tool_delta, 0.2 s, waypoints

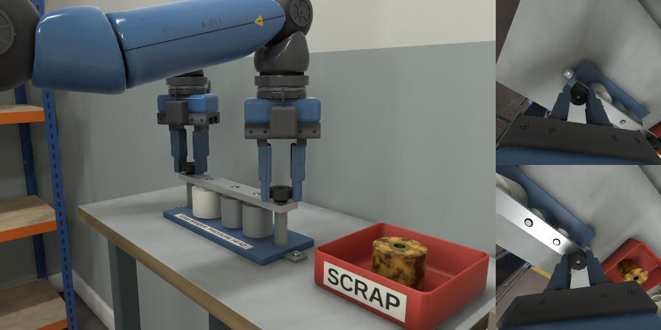R 43 150 544, 0 100 0, 100 0 -2, 31. L -101 151 716, 0 100 0, 92 0 -40, 30. Base. Camera 239, 0 21 98, 100 1 0

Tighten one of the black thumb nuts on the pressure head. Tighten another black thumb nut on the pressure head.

R500500500500500501539 L500500500500500501540 B500500500
